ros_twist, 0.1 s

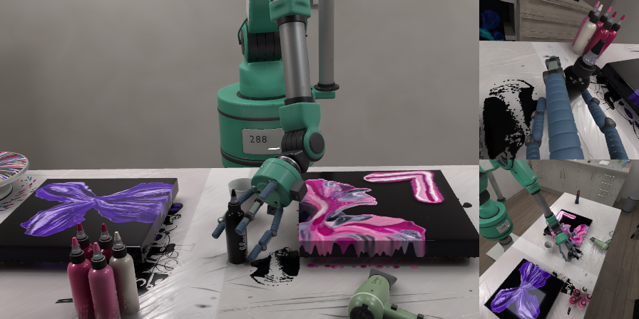R 921 -2 57, 80 -46 -39, 4 -60 80, 86. Camera 1948 148 640, -92 -12 -37, -11 99 -6

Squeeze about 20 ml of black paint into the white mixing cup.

twist: {linear: {x: 0.000, y: 0.000, z: 0.000}, angular: {x: 0.00, y: 0.00, z: 0.00}}
gripper: {position: 0.086}
